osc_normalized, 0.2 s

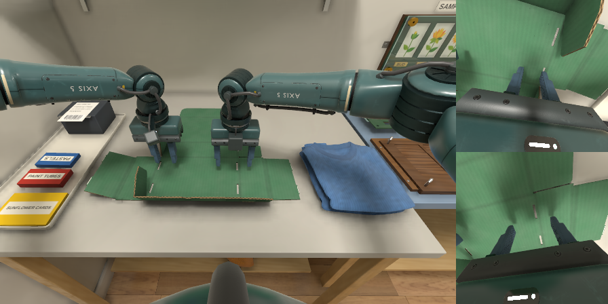R 513 -15 40, 1 1 -100, 0 -100 -1, 72. L 522 169 44, 0 -1 -100, 1 100 -1, 34. Base. Head 0 42. Camera 113 0 434, 74 0 -67, 0 -100 0

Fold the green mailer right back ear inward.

[-0.031, -0.213, 0.024, -0.022, -0.004, -0.015, 0.33, -0.079, -0.044, -0.191, 0.011, 0.006, 0.000, 0.10, 0.000, 0.000, 0.000, 0.000, 0.000]
